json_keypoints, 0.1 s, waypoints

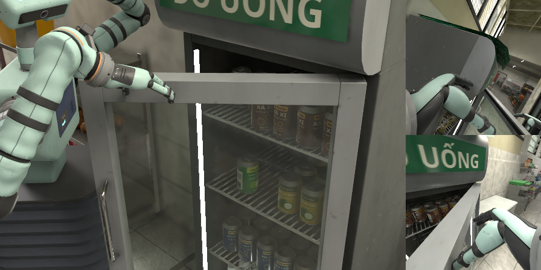R 364 -348 1390, 19 66 -73, 96 -28 -1, 81, tips 12 -10 103, 17 88 105, 3 88 105. L 276 52 1519, 15 -97 -21, -98 -12 -17, 81, tips 13 10 103, 18 -89 104, 3 -89 105. Camera 485 -1222 1744, -1 89 -46, 100 0 -3
{"right": {"points": [342.0, -427.2, 1477.4, 316.2, -333.9, 1390.4, 412.7, -362.2, 1389.5], "thumb": [11.8, -9.8, 103.4], "index": [17.4, 87.6, 104.8], "middle": [3.0, 88.3, 105.4]}, "left": {"points": [257.7, 168.4, 1544.3, 226.5, 46.7, 1510.5, 325.0, 58.3, 1527.6], "thumb": [12.7, 10.3, 103.3], "index": [17.8, -89.0, 104.3], "middle": [3.4, -89.5, 105.3]}}

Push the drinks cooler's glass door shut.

{"right": {"points": [368.5, -358.5, 1477.6, 334.8, -271.2, 1387.3, 434.2, -285.2, 1392.6], "thumb": [12.8, -9.4, 103.8], "index": [17.4, 87.5, 105.1], "middle": [3.0, 88.7, 105.2]}, "left": {"points": [257.8, 169.1, 1543.9, 226.6, 47.3, 1510.3, 325.1, 58.9, 1527.4]}}
